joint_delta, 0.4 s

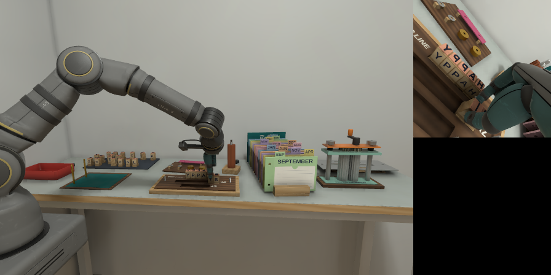R joints 44 37 -28 88 68 60 -104, 373 -401 45, 8 -1 -100, 100 2 8, 7, tips 14 25 104, 13 51 105, 5 38 54. Torso joints 442. Base. Camera -308 -474 292, 98 12 -18, 12 -99 -2

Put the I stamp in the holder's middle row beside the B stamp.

R476514486473458493548493t501508498i501492498m500500500 B500500500
